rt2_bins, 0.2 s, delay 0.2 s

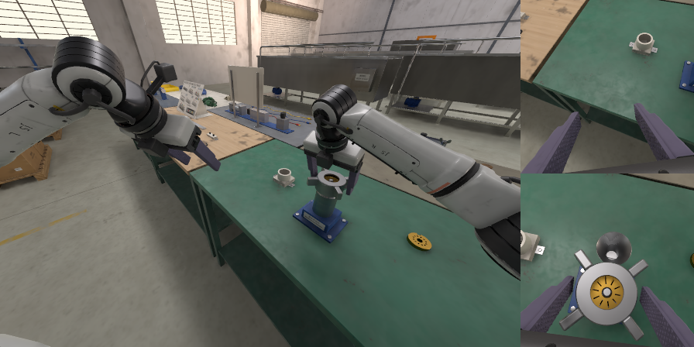R 614 -38 171, 38 -18 -91, -42 -91 0, 100. L 468 300 257, 59 0 -81, 0 -100 0, 81. Camera 153 29 488, 78 27 -57, 32 -95 0

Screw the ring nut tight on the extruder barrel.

0 124 130 143 128 128 133 56 128 128 128 128 128 128 94
